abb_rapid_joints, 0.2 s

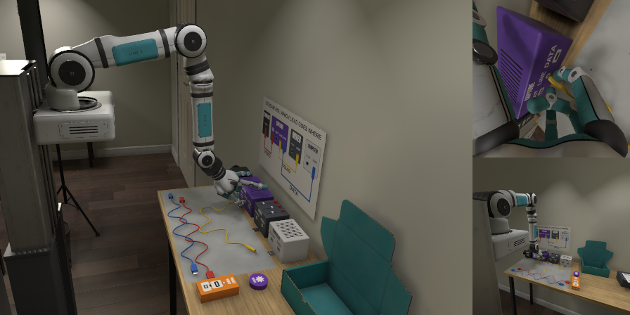R joints -7 70 107 3 -35 -144, 619 63 49, 62 5 -78, -68 54 -50, 93, tips 0 -124 123, 17 -6 147, -12 -17 93, -11 15 147, -112 -36 129. Torso joints 947. Base. Camera 178 -1149 745, 30 88 -37, 95 -30 5
MoveAbsJ [-7.0,70.0,107.1,2.5,-35.5,-144.1], vmax, fine, tool0;
g_MoveTo 93.3;
Set_thumb [0.0,-124.3,123.4];
Set_index [17.5,-5.5,146.7];
Set_middle [-12.1,-16.8,93.4];
Set_ring [-11.4,15.3,146.7];
Set_little [-112.0,-36.1,129.1];
Set_torso [947.3];
Set_base [0.0,0.0,0.0];

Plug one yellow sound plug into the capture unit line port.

g_MoveTo 89.1;
Set_thumb [0.0,-123.1,123.5];
Set_index [16.9,-5.4,146.0];
Set_middle [-12.0,-16.7,93.4];
Set_ring [-11.7,15.5,146.1];
Set_little [-112.1,-36.1,129.0];
